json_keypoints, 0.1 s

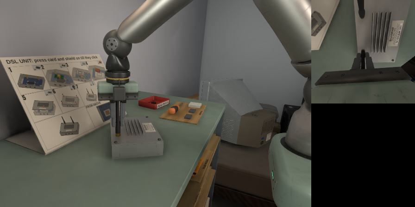R 568 164 92, 0 0 -100, -75 -66 0, 14. Base. Camera 228 651 322, 39 -88 -28, -91 -42 4
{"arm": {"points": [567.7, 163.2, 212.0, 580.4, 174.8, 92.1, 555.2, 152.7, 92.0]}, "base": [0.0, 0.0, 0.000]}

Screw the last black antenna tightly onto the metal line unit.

{"arm": {"points": [568.0, 164.3, 212.0, 577.7, 166.0, 92.0, 558.1, 161.7, 92.0]}, "base": [0.0, -0.1, 0.000]}
